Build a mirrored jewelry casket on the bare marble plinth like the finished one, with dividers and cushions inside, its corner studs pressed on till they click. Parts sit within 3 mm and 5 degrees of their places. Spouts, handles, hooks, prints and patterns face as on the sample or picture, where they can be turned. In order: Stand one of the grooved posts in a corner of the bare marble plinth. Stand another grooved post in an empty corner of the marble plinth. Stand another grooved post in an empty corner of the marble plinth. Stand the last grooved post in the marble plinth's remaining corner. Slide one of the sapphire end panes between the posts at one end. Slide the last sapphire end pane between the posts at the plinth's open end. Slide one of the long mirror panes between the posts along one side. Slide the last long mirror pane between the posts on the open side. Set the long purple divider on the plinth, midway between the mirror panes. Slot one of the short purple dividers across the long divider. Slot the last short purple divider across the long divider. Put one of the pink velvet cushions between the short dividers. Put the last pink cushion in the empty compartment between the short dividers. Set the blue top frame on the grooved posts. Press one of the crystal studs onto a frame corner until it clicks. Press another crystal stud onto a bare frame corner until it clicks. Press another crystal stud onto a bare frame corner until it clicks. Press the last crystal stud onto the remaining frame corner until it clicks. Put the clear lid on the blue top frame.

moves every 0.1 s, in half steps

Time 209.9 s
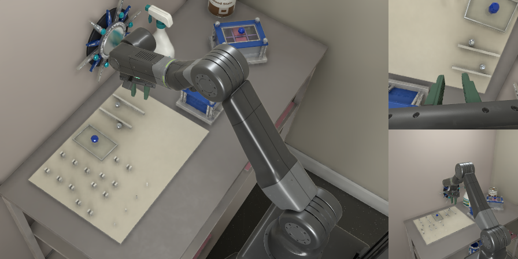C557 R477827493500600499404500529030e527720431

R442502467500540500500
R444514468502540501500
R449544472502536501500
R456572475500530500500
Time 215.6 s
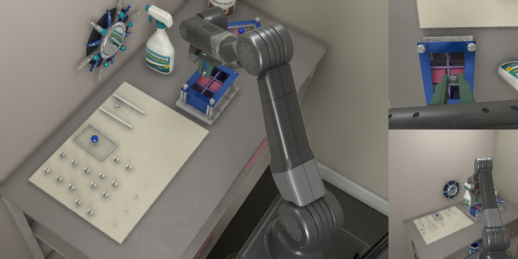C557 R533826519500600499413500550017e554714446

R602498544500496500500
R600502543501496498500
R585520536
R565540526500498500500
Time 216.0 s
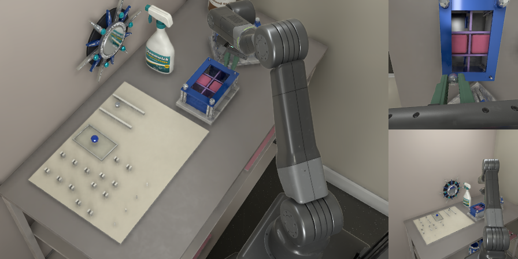C557 R553828529500600499412500548017e563717453

R535542514
R512532504
R500514497
R501504496
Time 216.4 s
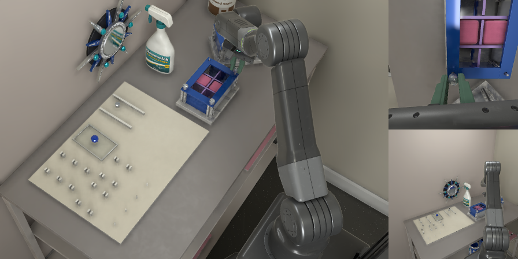C557 R558835531500600499412500547017e565721457

hold
hold
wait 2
R498498496
hold
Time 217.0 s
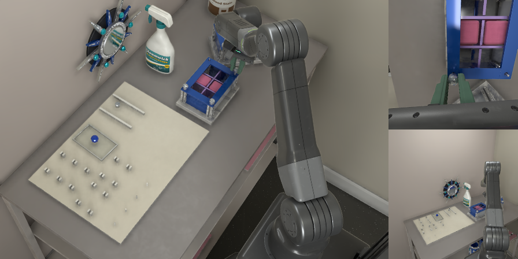C557 R558835531500600499412500547017e565721457

hold
hold
R501500496
R501504496
R500506497
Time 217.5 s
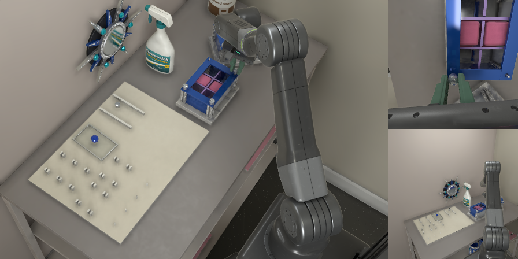C557 R558836531500600499412500547017e565721457

R500508497
R500510497
R500510497
hold
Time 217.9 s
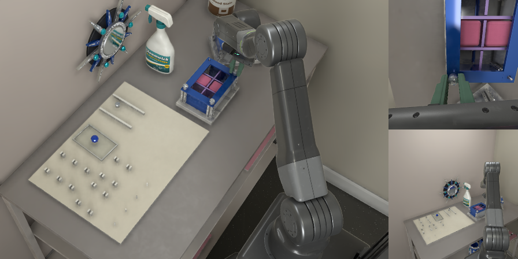C557 R558838531500600499412500547017e564722458

hold
R501508496
R501514496
R501522496
R501528496
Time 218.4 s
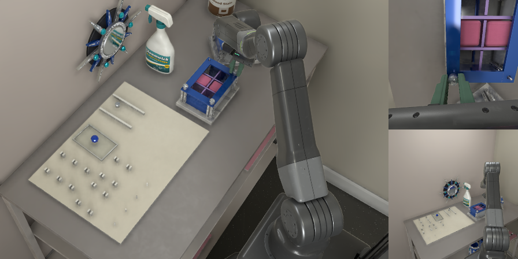C557 R558838531500600500412500547017e564722458

R501536496
R501540496
R501540496498500499500
hold
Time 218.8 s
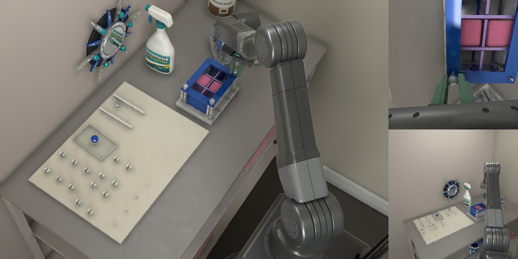C557 R558839531500600501412500547017e564723459

R501524496
R501510496
R501498496
R501490496
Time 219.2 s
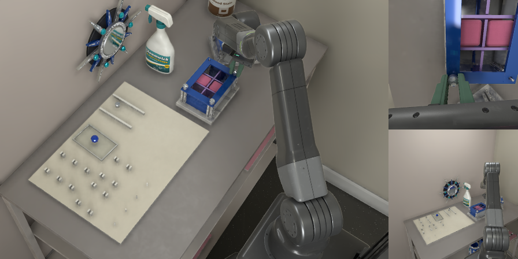C557 R558839531500600500412500547016e564723458

R501488496
hold
hold
R500488497500500500514
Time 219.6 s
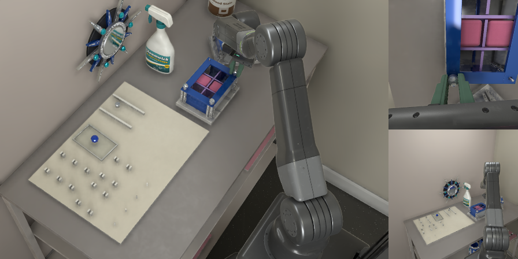C557 R558839531500600499412500547016e564722458

hold
hold
hold
hold
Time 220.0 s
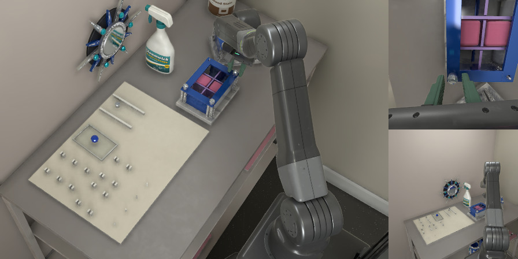C557 R558837531500600500412500547030e564722458

hold
hold
hold
R501500496
R501500496500500500470
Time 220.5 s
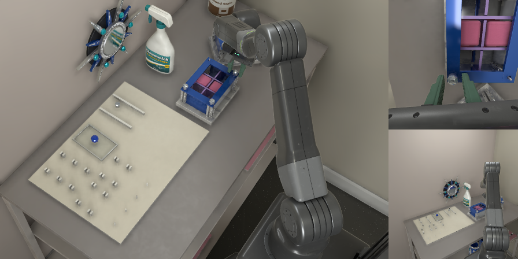C557 R558838531500600499412500547030e564722458

hold
hold
hold
hold
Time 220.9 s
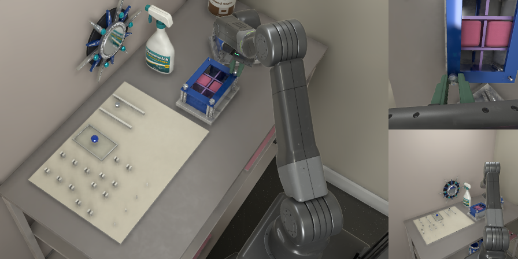C557 R558838531500600499412500547016e564722458

hold
R500498497500498500500
R500498497500488500500
R500498497500480500500
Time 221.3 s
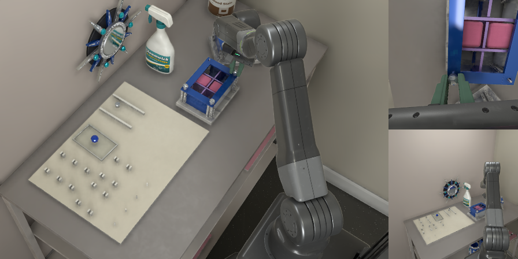C557 R558838531500600499409500542016e564722458

R500498497500484500500
hold
hold
R500498497502492501500
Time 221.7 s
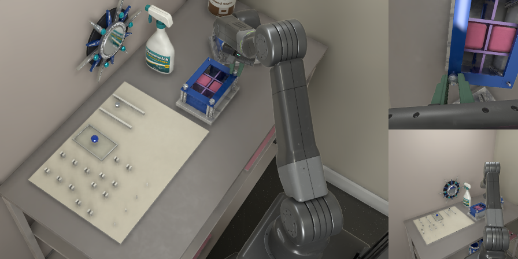C557 R558838531500600499407500537016e564722458

R500498497502482501500
R501498498500478500500
R501498498500480500500
R500498497500488500500
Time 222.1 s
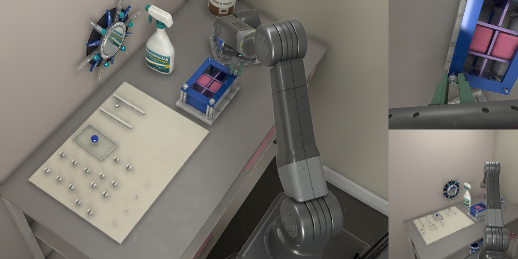C557 R558838530500600499403500523016e564722458

hold
hold
R500496497
R500494497
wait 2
R501496498500500500514
R501498498
hold
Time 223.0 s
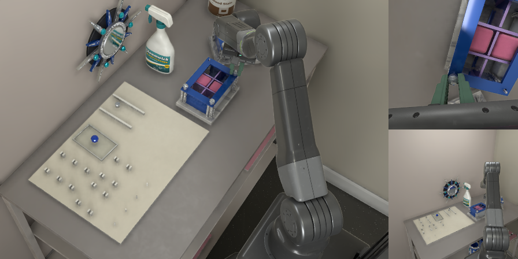C557 R558838531500600499403500523022e564722458

hold
R501500496
hold
hold
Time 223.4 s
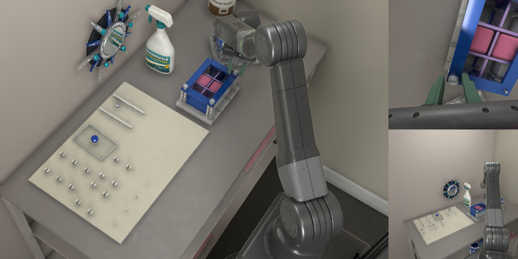C557 R558838530500600499403500523030e564722458

hold
R500486497
R498472496
R486450495
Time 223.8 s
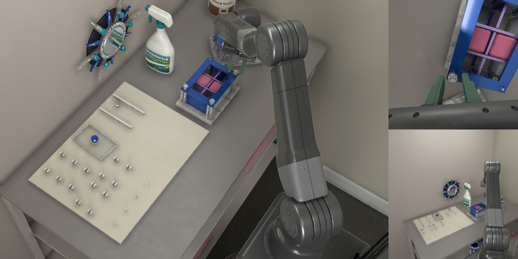C557 R557834530500600499403500523030e564721457

R467440490500502500500
R436456485502506501500
R410482477500510500500
R398496473500510500500
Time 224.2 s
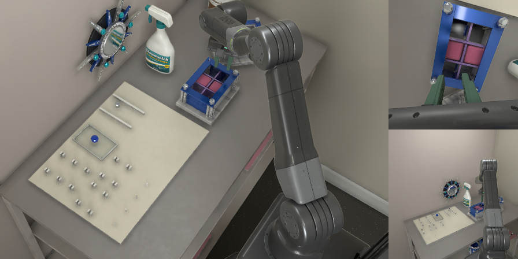C557 R542827527500600499404500528030e559717452

R398498473500510500500
R398498473500512500500
R396498475500512500500
R396498475502510501500
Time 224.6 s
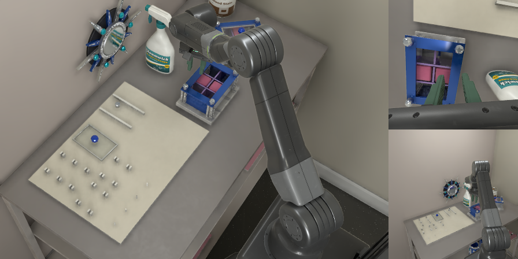C557 R520827522500600499406501535030e548719448

R398498473502510501500
R398498473500510500500
R398498476500510500500
R398498476500510503500
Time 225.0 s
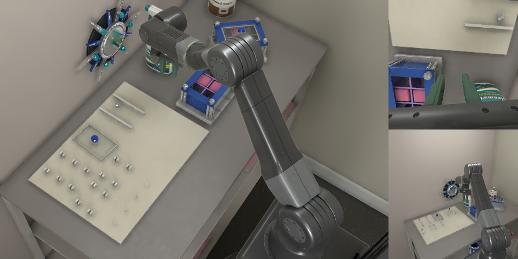C557 R498827517501600500409501542030e537723445

R398498473500510503500
R398498473500510500500
R398502473500510500500
R401512476500510500500
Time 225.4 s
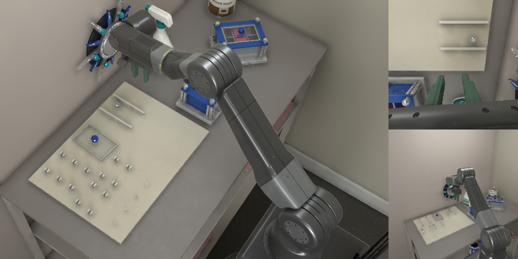C557 R476827511500600500413501549030e526731442

R405526476502510501500
R420552480502508501500
R436572485499506502500
R462582491499504502500
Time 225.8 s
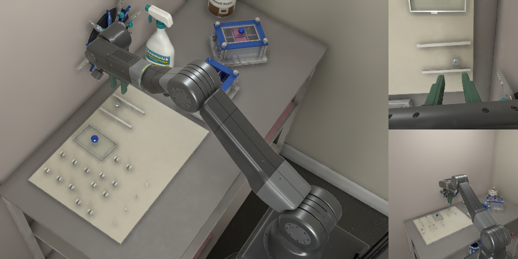C557 R459840507501600499416501554030e515744441

R482578494
R495558496
R500536497
R501514498
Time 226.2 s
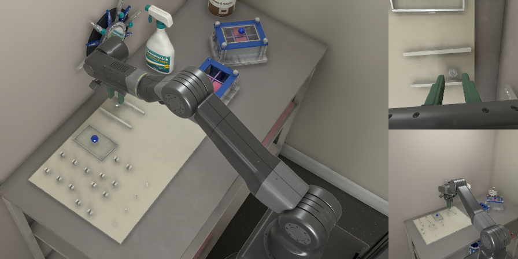C557 R458851507500600499416500554030e512753442

hold
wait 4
R503498500
hold
hold
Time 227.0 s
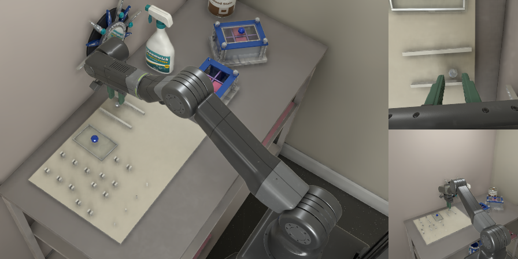C557 R458851507500600499416500554030e512753443

hold
R501502498500496500500
R501504498500490500500
R503506500500484500500
R503508500500480500500
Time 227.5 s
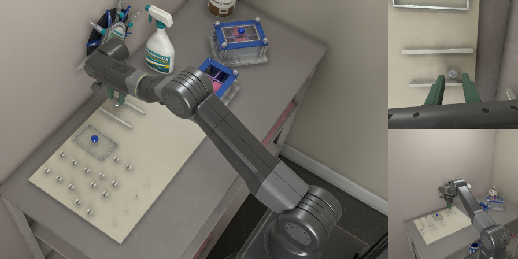C557 R458852507500600499412500548030e512754443

R503516500500480500500
R501524498502482501500
R501528498
R501528498500496500500
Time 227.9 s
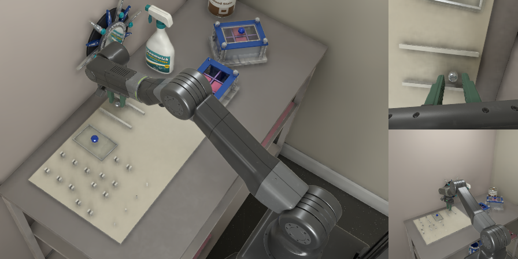C557 R458857507500600500407500538030e511756443

R501516498
R501504498
hold
hold
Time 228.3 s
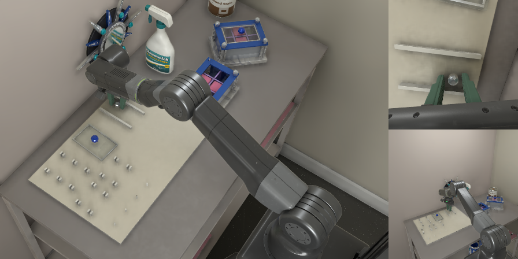C557 R458859507500600499407500537030e511758444

R501498498500500500470
hold
hold
hold
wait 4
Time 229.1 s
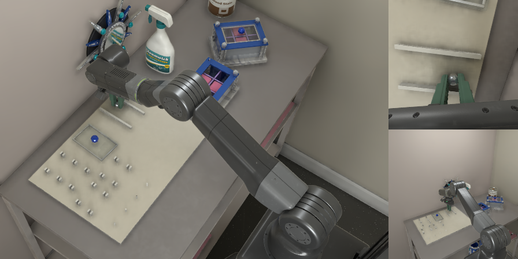C557 R458859507500600499407500537016e511758444

R501486498
R501468498
R503440500
R506420499
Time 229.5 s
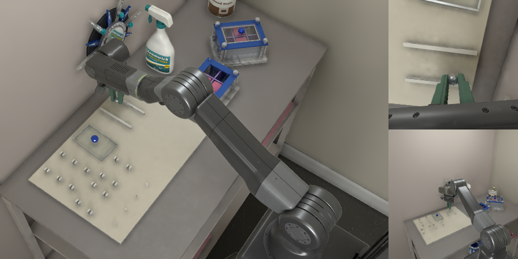C557 R459851508500600500407500537016e512754443

R514402498
R527398500
R552406504500498500500
R575426506500496500500
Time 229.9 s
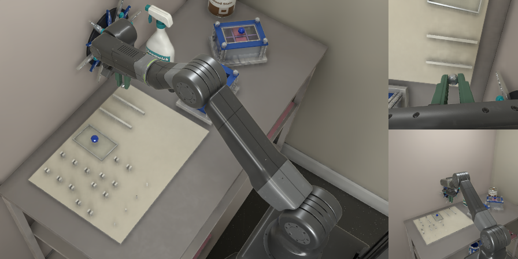C557 R466831508500600500407500536016e518739441

R594450508500494500500
R604472511501494498500
R608488513501494498500
R608496519500492500500
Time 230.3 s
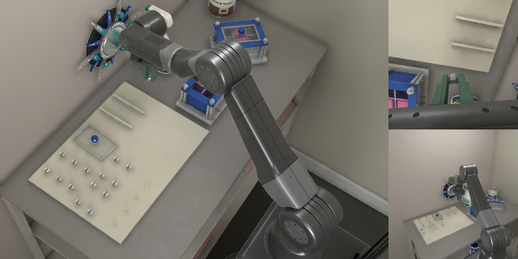C557 R488826511500600500405500532016e530725441

R607498528498492499500
R604498538498494499500
R600500547500494500500
R594498555500494500500
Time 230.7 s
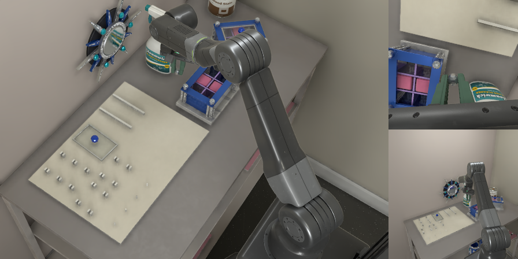C557 R510826521499600499404499527016e541721446

R588498563501494498500
R583498570501494498500
R580498573500494500500
R579502572500494500500
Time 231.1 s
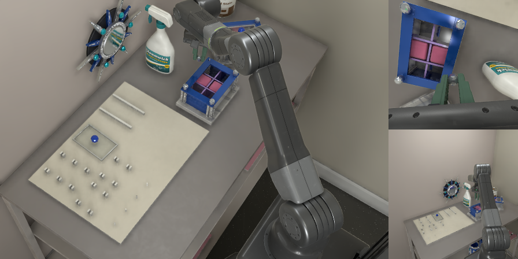C557 R528826536500600499403500522016e550726455

R566520559501494498500
R549538544501496498500
R525542524
R508532506
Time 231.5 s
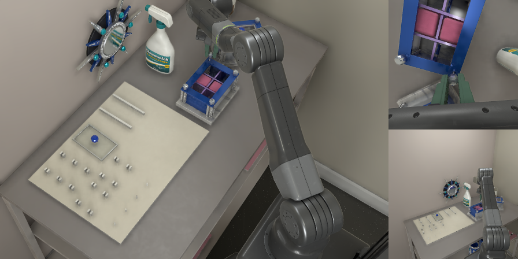C557 R536833545500600499402500520016e554734463

R501514498
R501504496
hold
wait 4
R500496497
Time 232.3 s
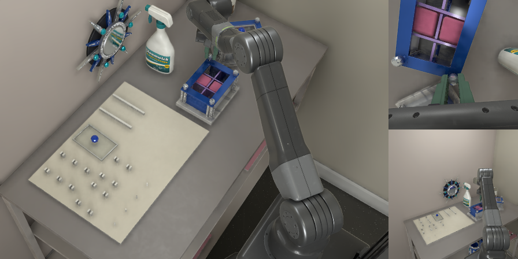C557 R536835545500600499402500520016e553735464

hold
hold
hold
R500502497
R500504497
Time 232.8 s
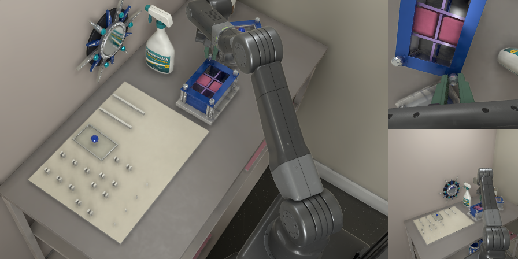C557 R536835545500600499402500520016e553735464

R500508497
R500508497
R500510497
R500508497
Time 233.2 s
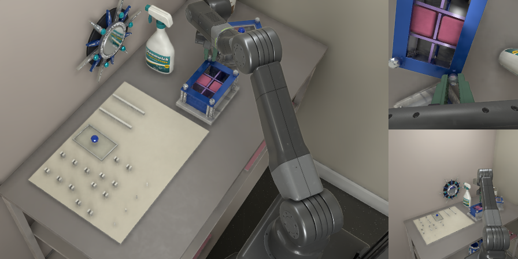C557 R536837545500600499402501520016e553736464

hold
hold
R500508497
R500516497
R500524497
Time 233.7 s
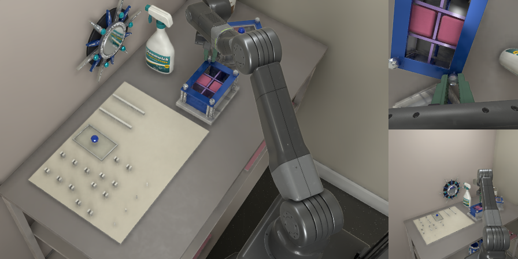C557 R536838545500600500402500520016e553737464

R501532496
R501540496
R501546496
R501546496
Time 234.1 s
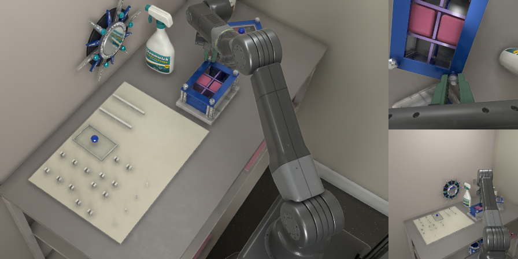C557 R536838545500600501402500520016e553737465

R501542496
R501528496
R501514496
R501502496
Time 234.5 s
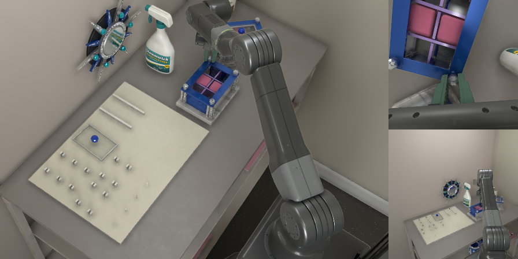C557 R536838545500600500402500520016e553737465

R501494496
R501492496
R501490496
hold
